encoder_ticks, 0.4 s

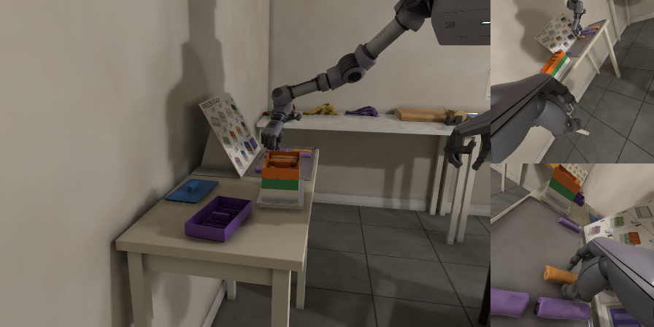R joints 14 44 44 88 -64 -87, 407 -573 27, 3 5 -100, 78 63 5, 16, tips 14 25 125, 22 68 126, 5 43 74, -11 40 66, -27 37 59. L joints -25 23 142 47 -85 -39, 281 219 190, 0 -1 -100, -46 89 -1, 21, tips 15 -29 124, 22 -65 126, 5 -65 125, -11 -40 66, -27 -38 59. Torso joints 718. Base. Camera 1110 851 455, -36 -89 -29, -93 37 0
2213,2545,2554,3048,1324,1056,16,14,25,125,22,68,126,5,43,74,-11,40,66,-27,37,59,1766,2309,3662,2586,1085,1607,21,15,-29,124,22,-65,126,5,-65,125,-11,-40,66,-27,-38,59,718,0,0,2048

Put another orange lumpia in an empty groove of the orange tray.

2218,2541,2544,3042,1327,1050,16,15,27,125,22,67,126,5,43,74,-12,40,65,-27,37,59,1766,2310,3662,2586,1086,1607,21,15,-29,124,22,-64,126,5,-64,125,-12,-40,66,-27,-37,60,718,0,0,2048
